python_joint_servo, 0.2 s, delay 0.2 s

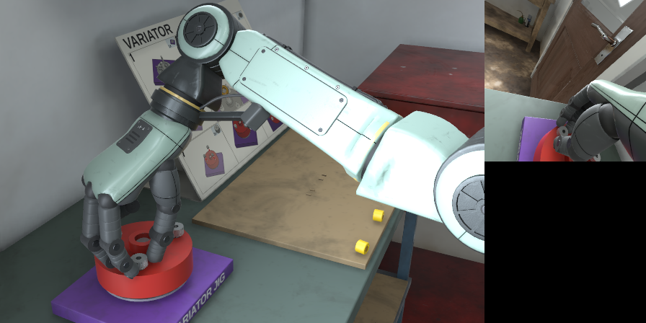R joints 11 19 90 36 -96 -66, 610 23 891, -1 0 -100, 45 89 0, 16, tips 20 39 149, 30 74 150, 8 74 150, -14 49 71. Torso joints 706. Camera 238 451 1278, 44 -79 -43, -88 -48 0
arm.servo_j([0.191, 0.329, 1.566, 0.620, -1.674, -1.150])
arm.gripper.move(0.016)
arm.move_thumb(0.020, 0.039, 0.149)
arm.move_index(0.030, 0.074, 0.150)
arm.move_middle(0.008, 0.074, 0.150)
arm.move_ring(-0.014, 0.049, 0.071)
torso.move(0.706)

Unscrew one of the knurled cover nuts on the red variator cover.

arm.servo_j([0.108, 0.159, 1.804, 0.334, -1.410, -0.534])
arm.gripper.move(0.020)
arm.move_thumb(0.020, 0.037, 0.149)
arm.move_index(0.030, 0.076, 0.150)
arm.move_middle(0.008, 0.076, 0.150)
arm.move_ring(-0.014, 0.049, 0.077)
